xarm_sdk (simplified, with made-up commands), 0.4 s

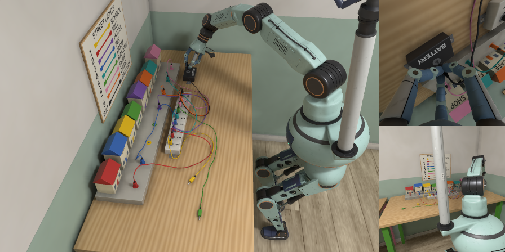R 549 -388 826, 43 33 -84, 69 49 54, 1, tips 0 -5 142, 11 3 145, -10 2 145. Base. Camera 331 1077 1790, 11 -71 -69, -99 -13 -2
arm.set_servo_cartesian([548.9, -387.5, 826.3, 147.3, -1.0, 125.9])
arm.set_gripper_position(9)
arm.move_thumb(0.0, -4.7, 142.3)
arm.move_index(10.8, 2.5, 144.7)
arm.move_middle(-10.1, 2.4, 144.7)
base.move(0.0, 0.0, 0.0)

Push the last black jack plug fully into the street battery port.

arm.set_servo_cartesian([547.9, -388.1, 817.5, 147.3, -1.0, 125.8])
arm.set_gripper_position(125)
arm.move_thumb(0.0, 2.0, 138.7)
arm.move_index(-26.2, -6.5, 114.7)
arm.move_middle(25.9, -7.6, 114.7)
base.move(-0.1, 0.0, 0.0)
